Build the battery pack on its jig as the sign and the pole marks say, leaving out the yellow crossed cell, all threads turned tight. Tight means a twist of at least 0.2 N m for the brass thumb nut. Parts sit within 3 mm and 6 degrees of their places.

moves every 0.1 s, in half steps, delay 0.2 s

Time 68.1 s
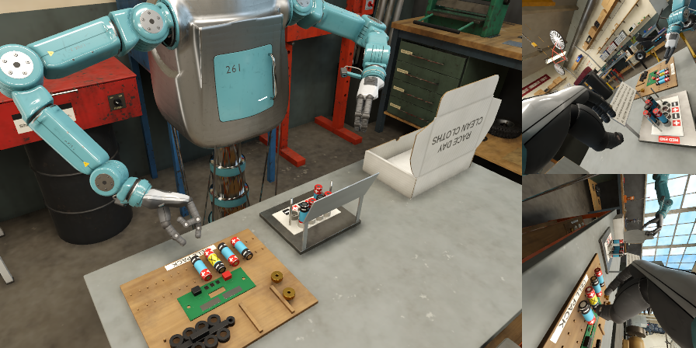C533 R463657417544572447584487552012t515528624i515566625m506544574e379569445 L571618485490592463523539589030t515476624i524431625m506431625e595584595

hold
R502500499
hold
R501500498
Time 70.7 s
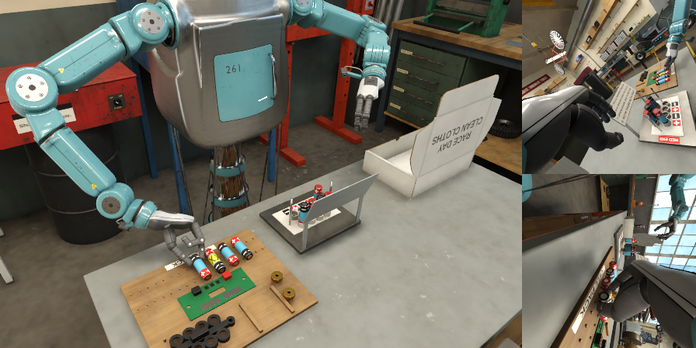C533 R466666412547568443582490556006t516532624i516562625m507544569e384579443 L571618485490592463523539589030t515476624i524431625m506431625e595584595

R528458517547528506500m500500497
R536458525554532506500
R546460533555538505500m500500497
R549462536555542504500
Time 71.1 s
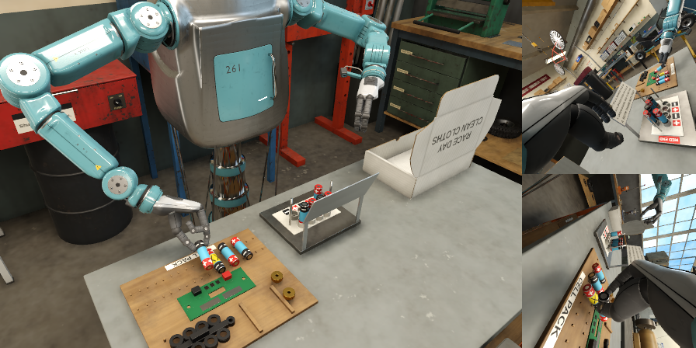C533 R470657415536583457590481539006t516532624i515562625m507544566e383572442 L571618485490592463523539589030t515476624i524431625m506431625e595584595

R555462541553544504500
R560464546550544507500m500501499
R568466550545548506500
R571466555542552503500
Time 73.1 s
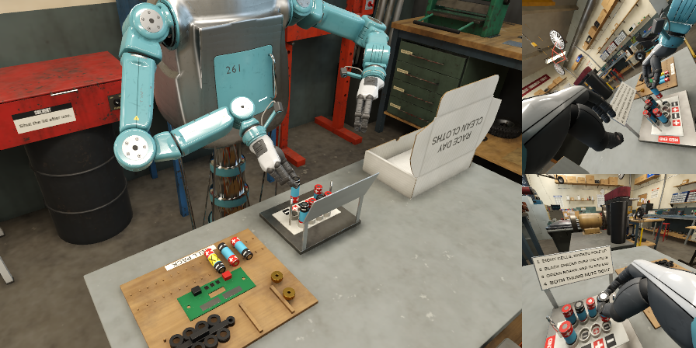C533 R525640452568574495493499400006t516532624i515562625m507545563e430616448 L571618485490592463523539589030t515476624i524431625m506431625e595584595

R503522510500548500500
R505520509500544500500e546536570
R502520506500534500500e532532570
R501518502498524501500e518524559
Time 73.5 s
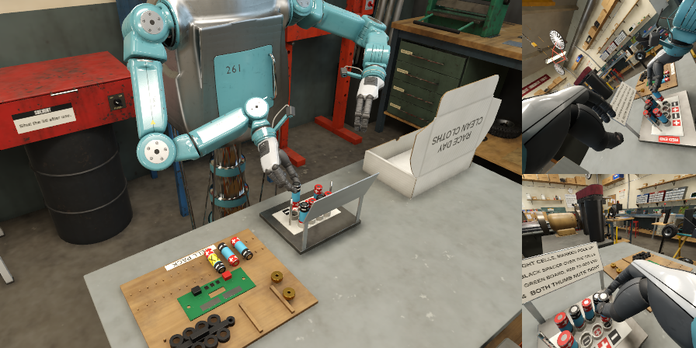C533 R526644453564573475463500407006t516532624i515562625m507545563e439623457 L571618485490592463523539589030t515476624i524431625m506431625e595584595

R500510500498512501500
R500502500500504500500
R500500500
hold
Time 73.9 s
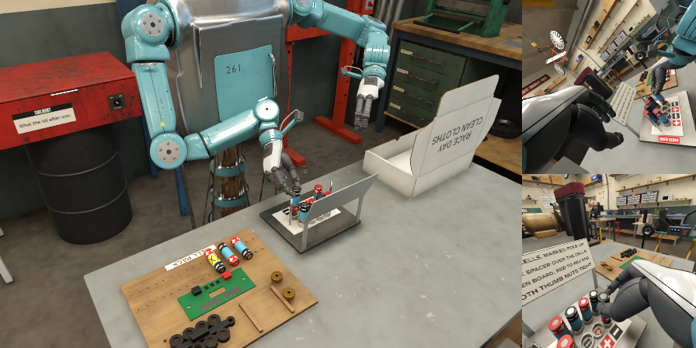C533 R526647453559573466450500413006t516532624i515562625m507545563e444628469 L571618485490592463523539589030t515476624i524431625m506431625e595584595

hold
R498502499
R497506497
R498510499
R498512501
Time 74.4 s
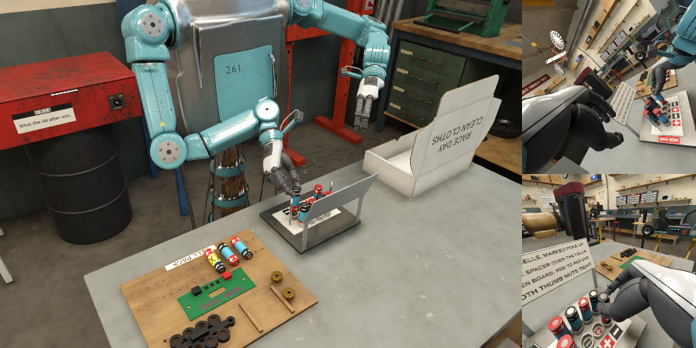C533 R526648453559573466450500414006t516532624i515562625m507545563e444628469 L571618485490592463523539589030t515476624i524431625m506431625e595584595

R498516501
R500518500
R500520500
R500520500
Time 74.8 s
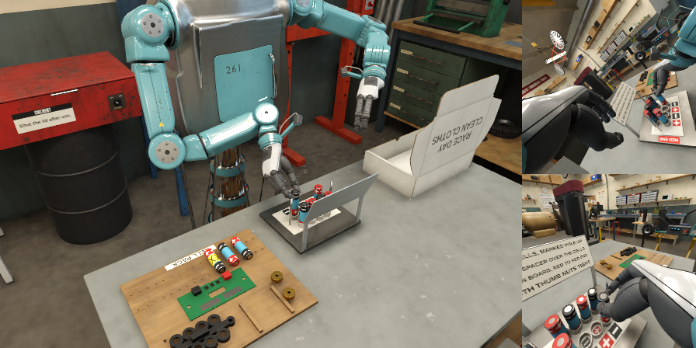C533 R525650452559573466450500414006t516532624i515562625m507545563e442628470 L571618485490592463523539589030t515476624i524431625m506431625e595584595

hold
R500504500
hold
hold
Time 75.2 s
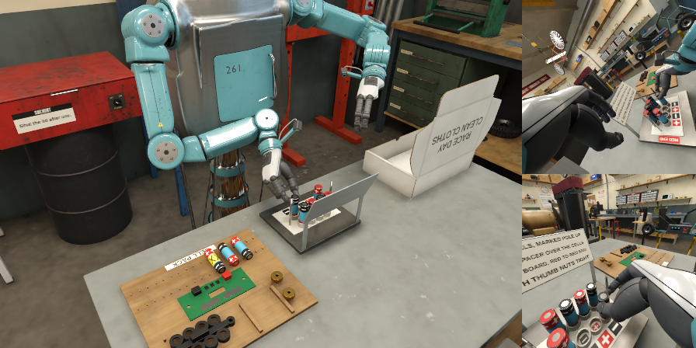C533 R525654452559573466450500414006t516532624i515562625m507545563e442629470 L571618485490592463523539589030t515476624i524431625m506431625e595584595

Rt500514496i502486495
R500500500502502499500t500505499i501495499
Rt500499500i500501500
R500498500500498500500t500499500
R500480500498496501500t500498500i500502500
R499460498496492499500
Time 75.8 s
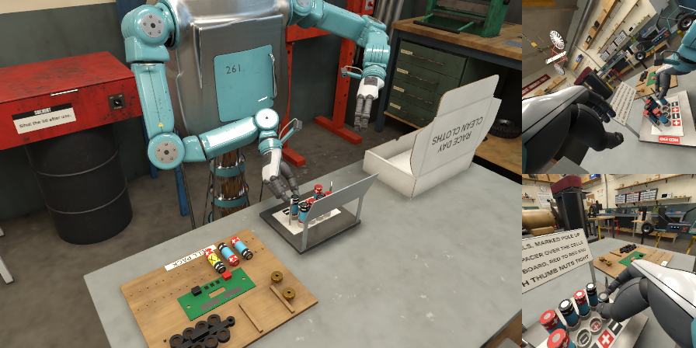C533 R525654452559573466449501414008t515530624i515563625m507545563e442629471 L571618485490592463523539589030t515476624i524431625m506431625e595584595

R490446494489478497500e467494478
R479442491481460497500i500501500m500499503e435488460
R469452486472450504500m500498504e419474441
R464466483464448514500m500499507e421460431
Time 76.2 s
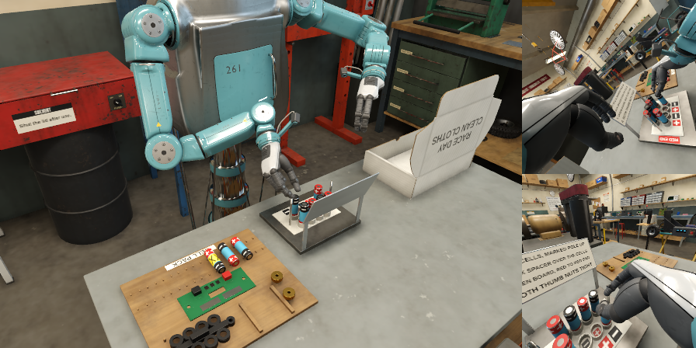C533 R525647452562572468457497410011t515529624i515565625m507545563e439628468 L571618485490592463523539589030t515476624i524431625m506431625e595584595

R465480485461450523500t500499500m500500506e428450433
R465490485460452528500e435446439
R465498485459456530500m499499503e441446446
R465502485457458533500m499500502e447444452
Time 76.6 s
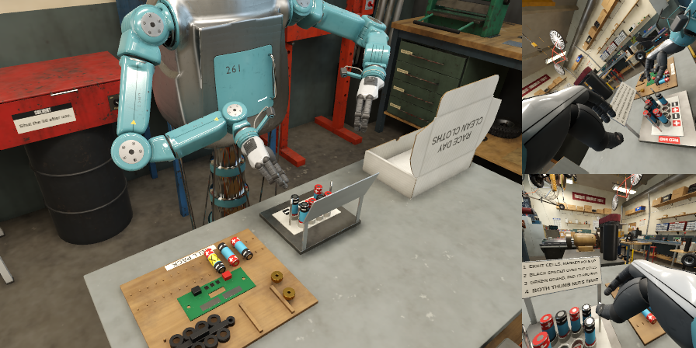C533 R518639449566571475493472404011t515529624i515566626m507543570e422621455 L571618485490592463523539589030t515476624i524431625m506431625e595584595

R467504484458458534500m500500502
R469508486458460536500m500501502
R469510486458460536500
R467512486458462536500
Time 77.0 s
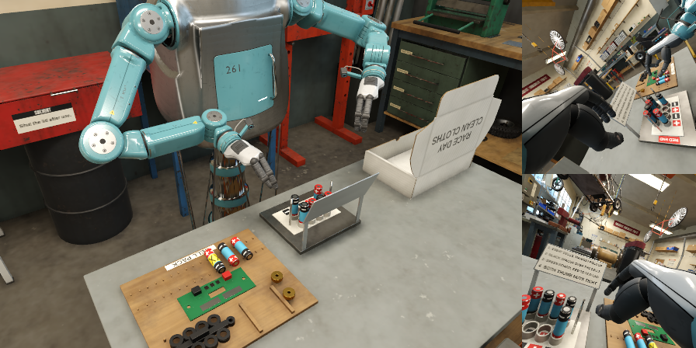C533 R510639446556578472532448421011t515528624i516566626m506543573e411609445 L571618485490592463523539589030t515476624i524431625m506431625e595584595

R467514486458462536500
R468516488458462536500
R468518488458462536500e473452485
R469522486458462536500
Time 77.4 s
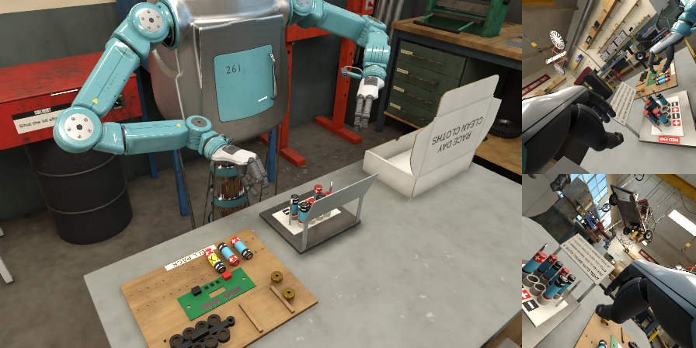C533 R502642443543581461566442453012t515528624i516566626m506544574e402598440 L571618485490592463523539589030t515476624i524431625m506431625e595584595

R469524484458460536500
R469526486458460536500
R469526486458460536500
R469530486460460536500
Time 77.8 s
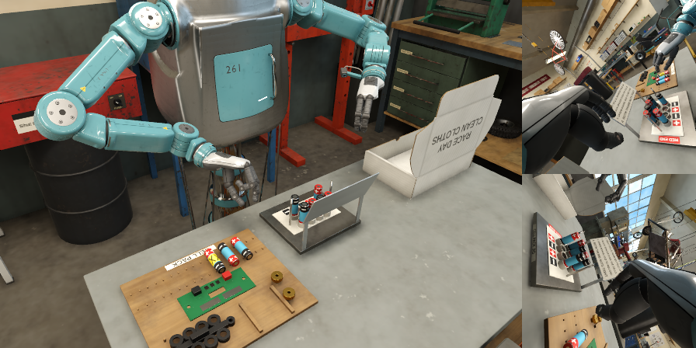C533 R495646440535577447589455493012t515528624i516566626m506544574e396589438 L571618485490592463523539589030t515476624i524431625m506431625e595584595

R470532483460458534500
R474534482459458532500
R479534483460458530500
R486536485466462526500e508490490
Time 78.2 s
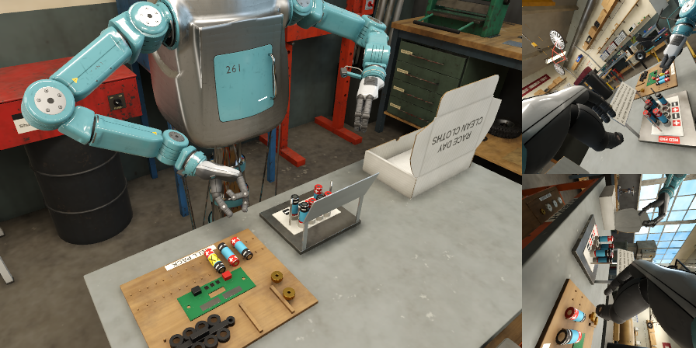C533 R489652436534568435594483531012t515528624i516566626m506544574e392583437 L571618485490592463523539589030t515476624i524431625m506431625e595584595

R496532485478474517500e514498490
R503528489488486510500
R503516495
hold
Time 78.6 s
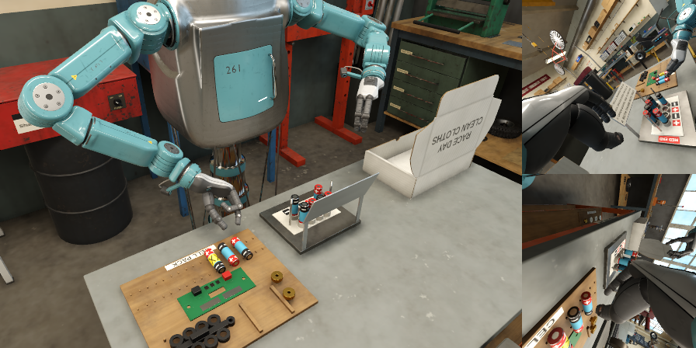C533 R486659432540558429583510555012t515528624i516566626m506544574e393581436 L571618485490592463523539589030t515476624i524431625m506431625e595584595

R500500500
hold
R500502500500498500500
R503512495500496500500
R505522488499496498500
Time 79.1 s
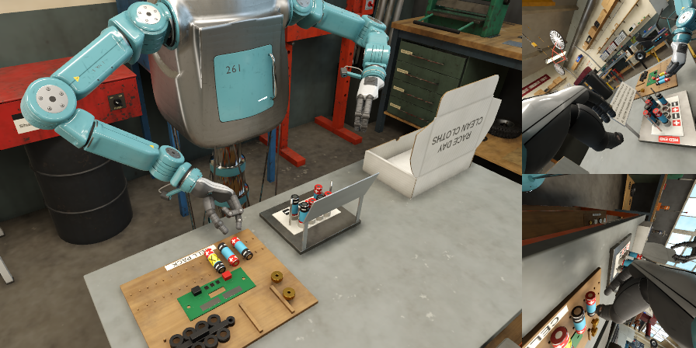C533 R486661432541557429581513557012t515528624i516566626m506544574e395582436 L571618485490592463523539589030t515476624i524431625m506431625e595584595

R509526487
R509524489502498499500
R508524492
R506520492
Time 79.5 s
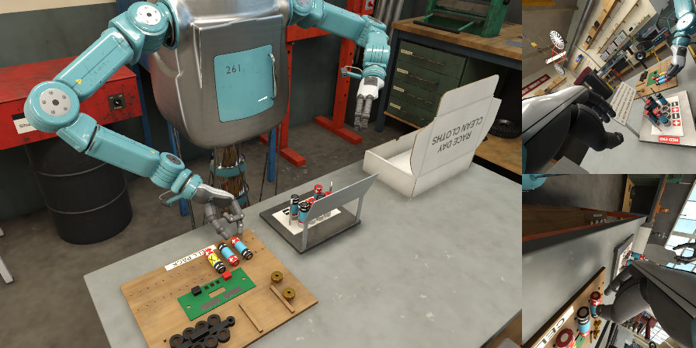C533 R487664430543557430580512559012t515528624i516566626m506544574e396584436 L571618485490592463523539589030t515476624i524431625m506431625e595584595

R503512495
hold
hold
Rt501502500i500497500
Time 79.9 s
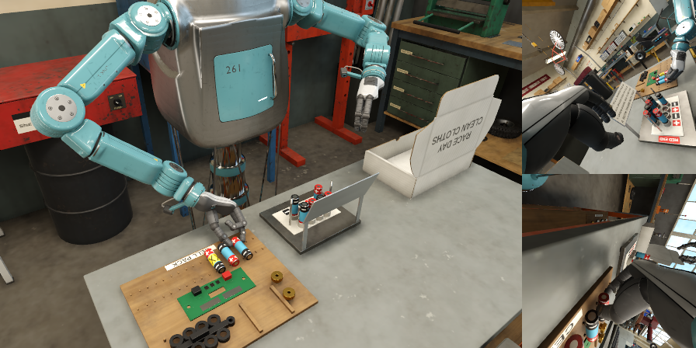C533 R489668428543557430580512559011t515528624i516566626m506544574e398587436 L571618485490592463523539589030t515476624i524431625m506431625e595584595

R499502498499500498500t500504500i500495500
Ri500495500
R500500500500500500500t501502500i500496499
Rt502509497i502489496m500500498
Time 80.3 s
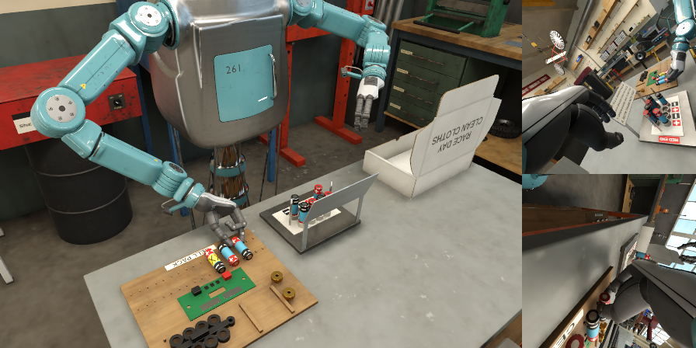C533 R489669428544557430580511559008t515530624i515564626m506544574e398587436 L571618485490592463523539589030t515476624i524431625m506431625e595584595

Rt502513496i502486495m500500497
Rt501508498i501493498m500500497
R500496500m500500497
R500482500i501493498m500500497
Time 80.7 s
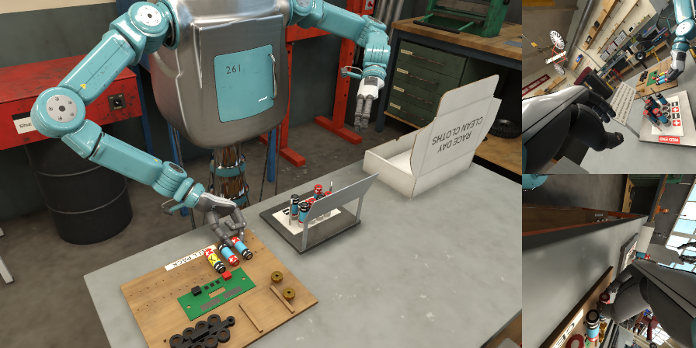C533 R489669428544557430580511559007t515531624i516562625m506544573e398587436 L571618485490592463523539589030t515476624i524431625m506431625e595584595

R501464502502502499500m500500497
R504458505511514493500
R509460510523528487500t500509498i501492498m500500497
R515462519535538482500t501511497i502490497m500500497
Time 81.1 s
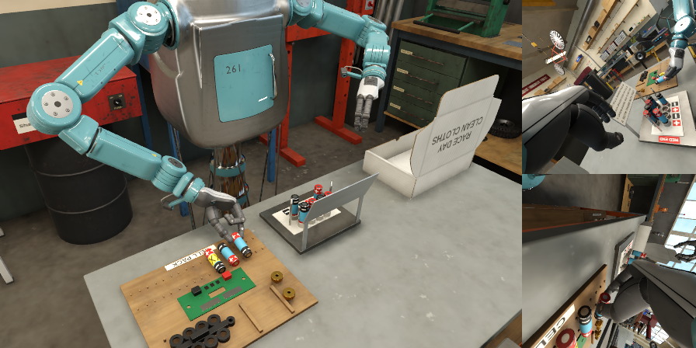C533 R489664428543558430581510558008t515530624i515562625m506544569e397585436 L571618485490592463523539589030t515476624i524431625m506431625e595584595

R521462525540542479500t501513496i502488496m500500497e506504498
R525464530544542478500t501514496i502486495m500500497
R527466530547542477500t501516495i502484494
R527470532547542477500t502518494i503482493m500501498
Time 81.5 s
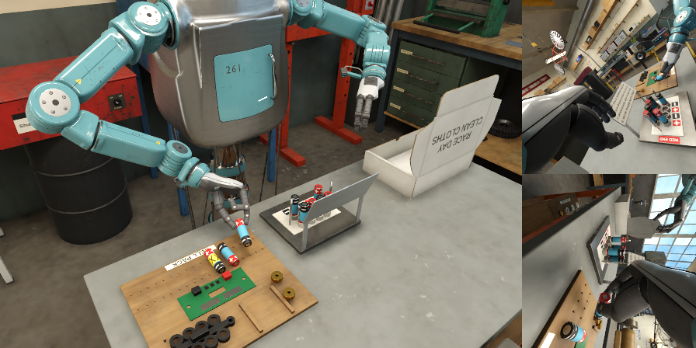C533 R492656433533570436594486533007t515531624i516562625m506544565e396584436 L571618485490592463523539589030t515476624i524431625m506431625e595584595

R528470534548540478500
R530472535548540478500t501518494i503483494
R532472535548540478500
R535474536550538480500e533528499
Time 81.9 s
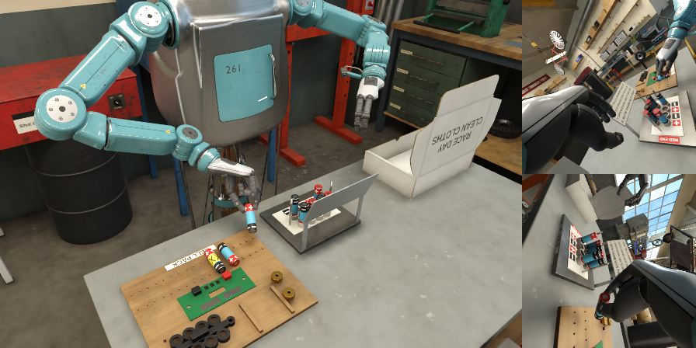C533 R498650441529585455594465494007t515531624i516561625m506545563e399588436 L571618485490592463523539589030t515476624i524431625m506431625e595584595

R535476536551538482500e537528498
R539478535549540482500e542536503
R541480534549540482500e546542508
R543480534547542483500e549546513
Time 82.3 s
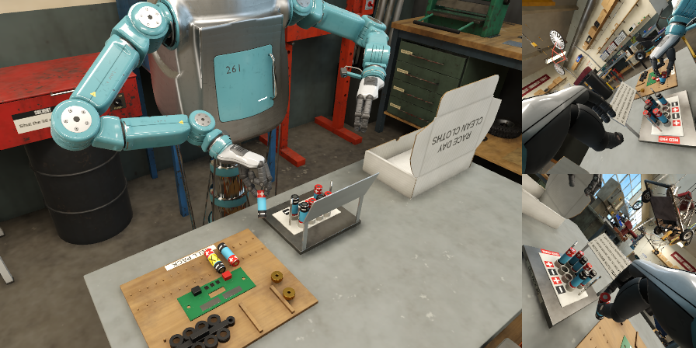C533 R505645449532592479580462454007t514531624i516561625m506545563e405594436 L571618485490592463523539589030t515476624i524431625m506431625e595584595

R544484531545544483500e555550520
R545488529545546483500e559554527
R548494524543548484500e563556534
R550498515537550484500t504517494e567556542
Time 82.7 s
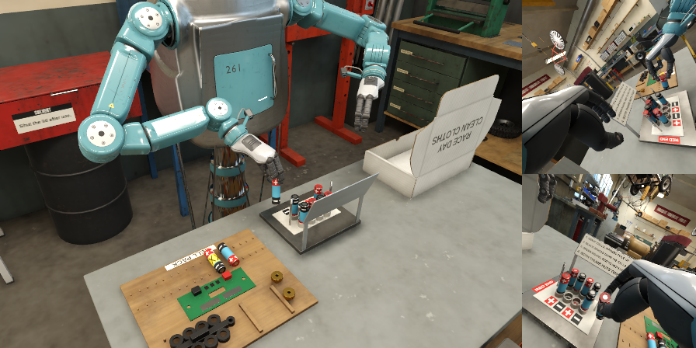C533 R514642456540592498559473424007t514531624i516561625m506545563e416604439 L571618485491592463523539589030t515476624i524431625m506431625e595583595

R552504507533554485500e567552548
R547512491525552487500e563544549
R542520480516546489500e553532543
R528526482506530492500
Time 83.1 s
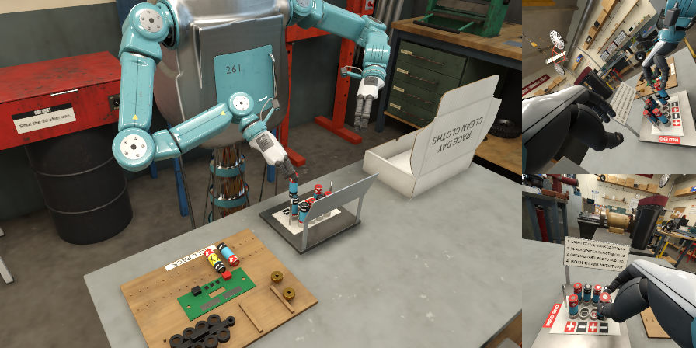C533 R526641459553584507519495402007t515531624i516561625m506545563e430615447 L571618485490592463523539589030t515476624i524431625m506431625e595584595

R512526490501514496500
R503518495t502514496i502486495
R499506498500500500500t502509498i501491498
R500500500t502507498i501493498
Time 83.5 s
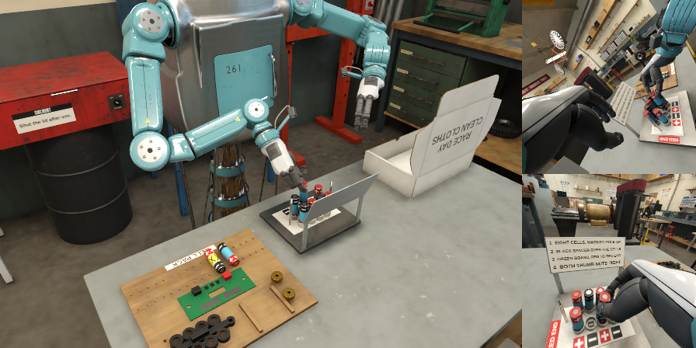C533 R531646456558582500500500400007t515531624i516561625m506545563e437620454 L571618485490592463523539589030t515476624i524431625m506431625e595584595

hold
R500500500
R500502500498500507500t501507498
R500506500497500511500
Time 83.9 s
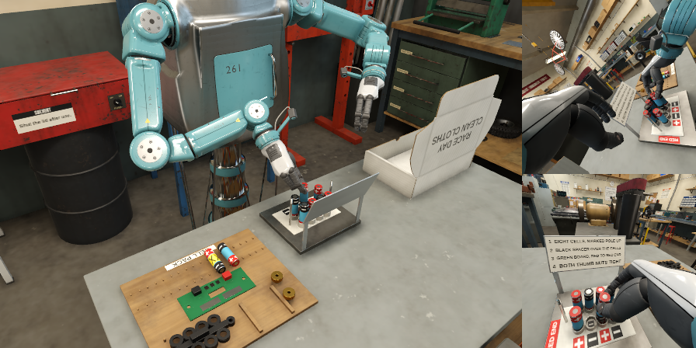C533 R531647456558582500501500400008t515531624i516562625m506545563e437621454 L571618485490592463523539589030t515476624i524431625m506431625e595584595

R500508500498500509500
R500510500
R500514500
R500518500
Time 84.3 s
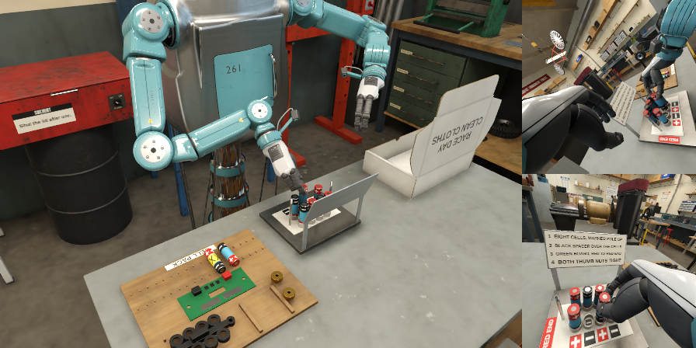C533 R531648456553585499500499400008t515531624i516562625m506545563e439621454 L571618485490592463523539589030t515476624i524431625m506431625e595584595

R498520501
R498520501t501510497i501491497
R500514500t501512497i501489497
Rt502514496i502487496
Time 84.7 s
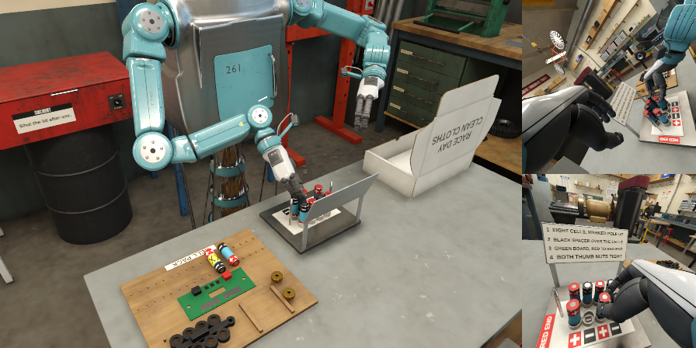C533 R531652456553585499500499400008t515531624i516562625m506545563e438621455 L571618485490592463523539589030t515476624i524431625m506431625e595584595

Rt502515495i502485495
Rt502517495i502483494
Rt502513496i502487495
Rt501504499i501495499
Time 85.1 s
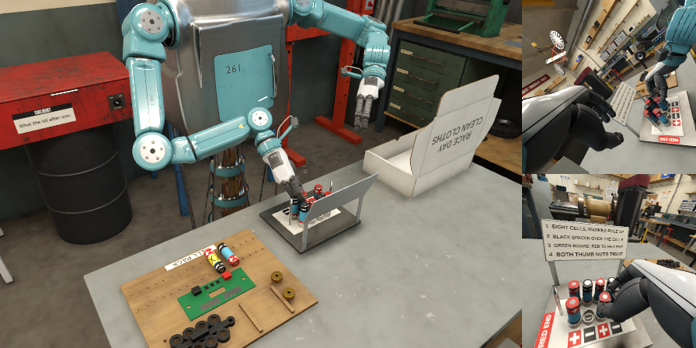C533 R531653456553585499500499400007t515532624i516562625m506545563e438622455 L571618485490592463523539589030t515476624i524431625m506431625e595584595

R500500500500502500500t500499500i501501500
Rt500499500i500501500
R500498500500500500500t500499500i500502500e502496493
R500484500500498500500t500499500i500501500
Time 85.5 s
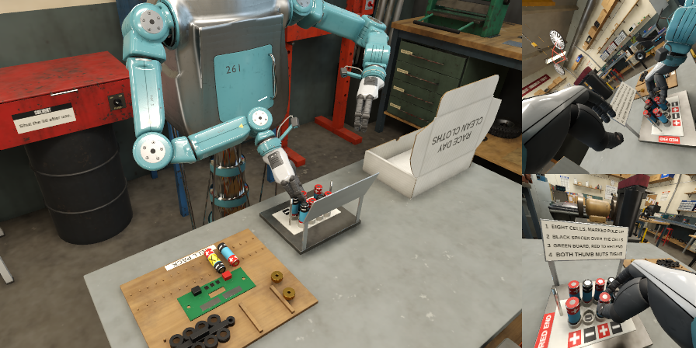C533 R531653456553585499500499400009t515530624i516563625m507545563e438622456 L571618485490592463523539589030t515476624i524431625m506431625e595584595

R498468499498494501500
R491462496490480501500
R481468491480464503500i500501500m500499502
R467476486473454507500m500499506e445456445
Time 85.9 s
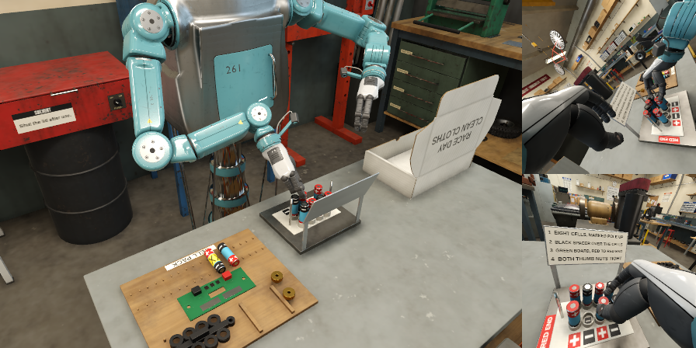C533 R531650456553585499502498400011t515529624i516565625m506545563e438621454 L571618485490592463523539589030t515476624i524431625m506431625e595584595

R458482483468450513500i499501500m500498507
R453486480463450516500m500499506
R449490479461452517500t500499501m500501504
R447494479459454517500m500501503
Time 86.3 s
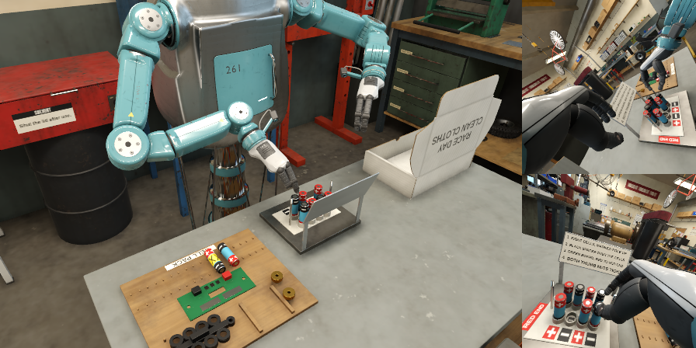C533 R523644452547588498537478410010t515529624i515566625m507543569e428612444 L571618485490592463523539589030t515476624i524431625m506431625e595584595

R446498478459456517500
R446502478457458518500m500500502e440442479
R446504478456458520500
R444506478456460520500m500500502
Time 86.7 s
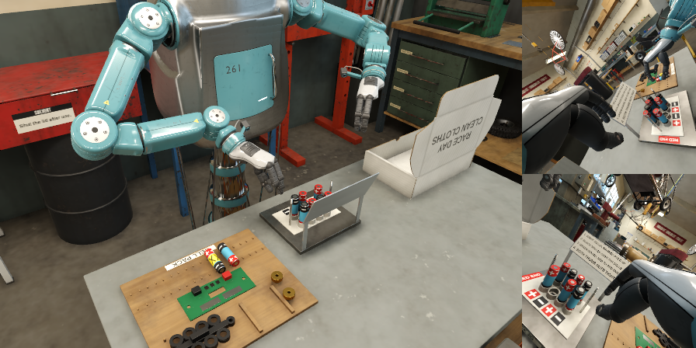C533 R511643447537591484568462437012t515528625i515566625m507544572e413601437 L571618485490592463523539589030t515476624i524431625m506431625e595584595

R444508478456462520500
R446510478456462522500
R448512477456460522500
R450516476454460523500
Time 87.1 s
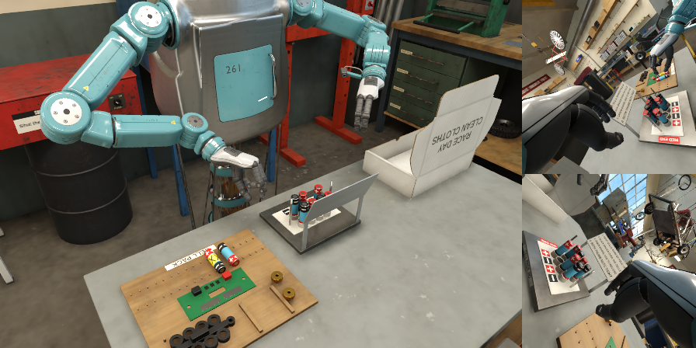C533 R499644442531588464587459474012t515528625i515566625m507544574e401590436 L571618485490592463523539589030t515476624i524431625m506431625e595584595

R450518476454462523500
R452522476456462522500
R453524473457462524500
R458528474457460524500
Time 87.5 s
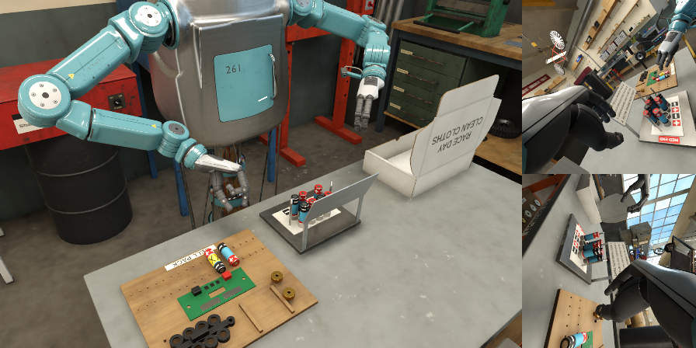C533 R488647437529578445595473513012t515528625i515566625m507544574e392581437 L571618485490592463523539589030t515476624i524431625m506431625e595584595

R462532473459460524500
R470538473462462521500
R480542474467466517500
R493540481478478512500
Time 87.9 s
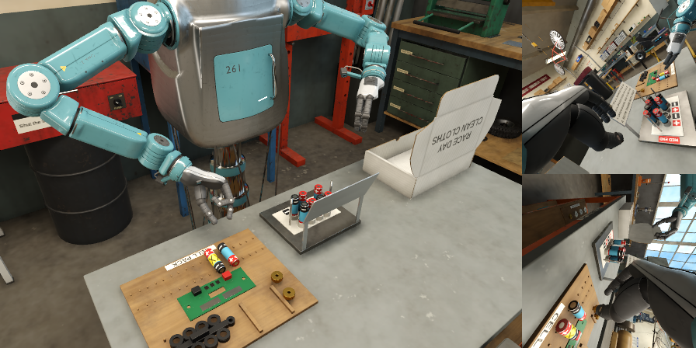C533 R480653431535564432589499545012t515528625i515566625m507544574e386576440 L571618485490592463523539589030t515476624i524431625m506431625e595584595

R503532487489490505500e518514491
R504518493496496501500
hold
hold
